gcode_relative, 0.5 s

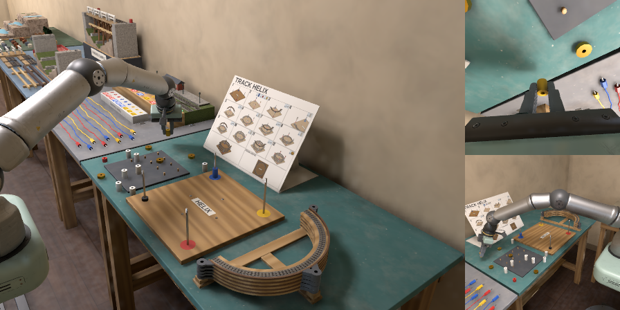R 702 427 63, 21 37 -91, -87 50 0, 17. Base. Camera 37 -887 691, 53 72 -45, 81 -59 3

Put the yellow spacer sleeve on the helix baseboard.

G91 G1 X0.3 Y-99.0 Z41.8 A0.1 B-0.1 C1.5 S0.0
